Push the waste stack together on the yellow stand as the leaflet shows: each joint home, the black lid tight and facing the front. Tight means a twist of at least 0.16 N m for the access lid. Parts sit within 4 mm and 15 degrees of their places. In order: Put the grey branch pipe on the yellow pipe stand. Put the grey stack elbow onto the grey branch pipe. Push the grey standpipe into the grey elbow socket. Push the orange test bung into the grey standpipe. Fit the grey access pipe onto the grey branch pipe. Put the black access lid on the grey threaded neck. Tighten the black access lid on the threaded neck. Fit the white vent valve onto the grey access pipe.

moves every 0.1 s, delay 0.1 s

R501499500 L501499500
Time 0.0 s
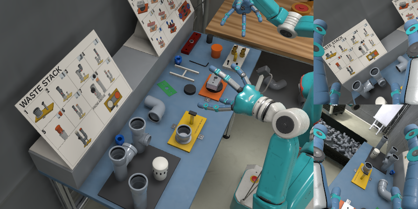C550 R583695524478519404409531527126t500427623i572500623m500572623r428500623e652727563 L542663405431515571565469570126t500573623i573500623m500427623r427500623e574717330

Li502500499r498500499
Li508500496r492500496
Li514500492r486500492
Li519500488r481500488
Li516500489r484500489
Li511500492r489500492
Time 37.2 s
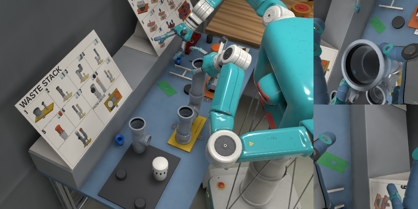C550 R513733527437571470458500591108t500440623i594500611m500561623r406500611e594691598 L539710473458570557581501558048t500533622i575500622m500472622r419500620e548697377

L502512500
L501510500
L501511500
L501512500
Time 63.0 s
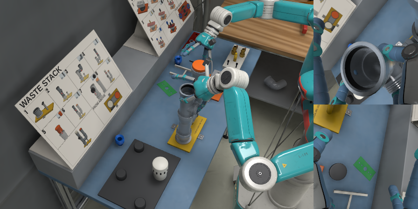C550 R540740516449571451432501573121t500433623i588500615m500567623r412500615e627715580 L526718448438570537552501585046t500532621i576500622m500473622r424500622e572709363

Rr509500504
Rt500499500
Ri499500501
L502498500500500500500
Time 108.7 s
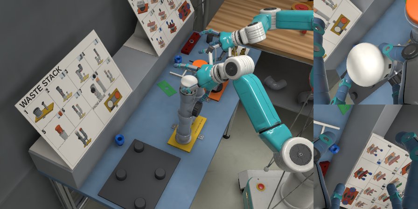C550 R554731527420555525462422550108t500439623i560500623m500560623r440500623e630725573 L528704447439569538552499585049t500532622i576500622m500470623r423500622e596697372

L501519500
L501513500
L501506500
L501499500
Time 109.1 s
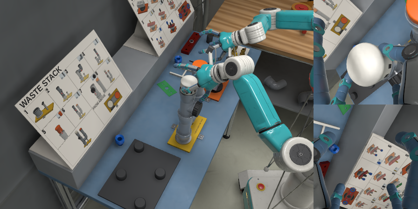C550 R554731527420555525462422550108t500439623i560500623m500560623r440500623e630725573 L528704447439570538552499585049t500532622i576500622m500470623r423500622e596697372

L501494500
L501493500
hold
hold
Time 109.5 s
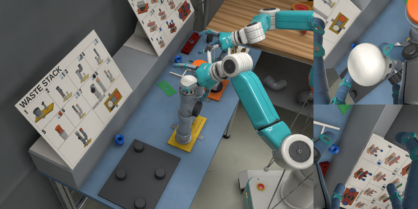C550 R553731527420555525462423550108t500439623i560500623m500560623r440500623e630725573 L527704447441572537552499585049t500533622i576500622m500471623r423500622e595695373

L502498500500500500500
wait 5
L501498500
hold
hold
L502496500t500480493m500531486
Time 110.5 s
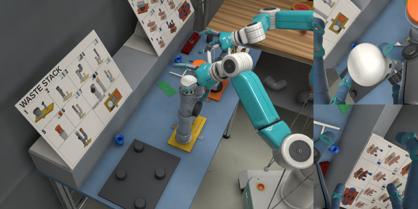C550 R553731527420555525462422550108t500439623i560500623m500560623r440500623e630725573 L527704447441572537552499585049t500533622i576500622m500471623r423500622e595695373

L502494500500501501500t500501500m500501500
Lt500501500m500499500
L502494500500501501500t500502500m500498500
L504493499t500503500m500497500
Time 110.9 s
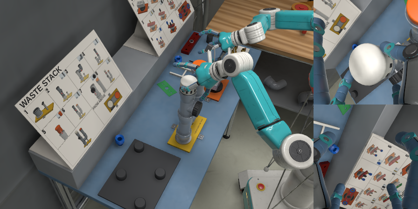C550 R553731527420555525462422550108t500439623i560500623m500560623r440500623e630725573 L527703447441572537553499585054t500535622i576500622m500468624r423500622e595695373

L506491497501499499500t500508500i506500497m500490499r494500497
L509486494t500517501i511500494m500480499r488500493
L512480492t500521501i514500491m500476499r487500492
L517473489t500515501i513500491m500483500r489500493
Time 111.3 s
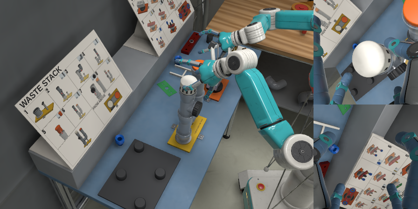C550 R553731527420555525462422550108t500439623i560500623m500560623r440500623e630725573 L530698445441572537552498585077t500546623i582500619m500456624r417500618e595693372

L522468487t500506500i511500492r490500493
L529468483i508500494r493500494
L534471481
L534477480i502500498r497500497
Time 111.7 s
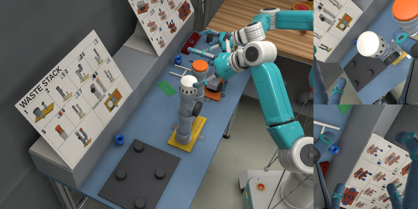C550 R553731527420555525462422550108t500439623i560500623m500560623r440500623e630725573 L540686439441571538552498585100t500556623i595500610m500443624r406500611e596688366

L532482482r498500498e504498484
L526488486t500501500r498500498
L519491491i502500498
L510494495
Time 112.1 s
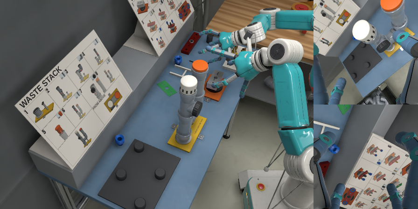C550 R553731527420555525462422550108t500439623i560500623m500560623r440500623e630725573 L553679433441571538552498585100t500556623i594500610m500443624r408500612e598686359

Lr496500496
hold
hold
hold
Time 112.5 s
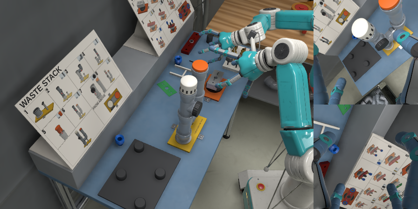C550 R553731527420555525462422550108t500439623i560500623m500560623r440500623e630725573 L554678432441572538552498585100t500557623i594500610m500443624r408500612e598685358

hold
hold
hold
hold
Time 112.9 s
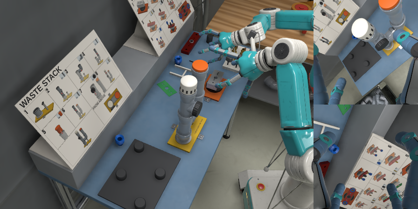C550 R553731527420555525462422550108t500439623i560500623m500560623r440500623e630725573 L554678432441572538552498585100t500557623i595500610m500443624r408500612e598685358

hold
hold
hold
hold
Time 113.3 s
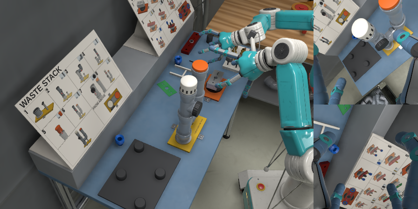C550 R553731527420555525462422550108t500439623i560500623m500560623r440500623e630725573 L554678432441572538552498585100t500557623i595500610m500443624r408500612e598685358

hold
hold
hold
hold
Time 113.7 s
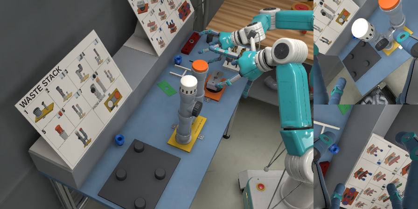C550 R553731527420555525462422550108t500439623i560500623m500560623r440500623e630725573 L554678432441572538552498585100t500557623i595500610m500443624r408500612e598685358

done
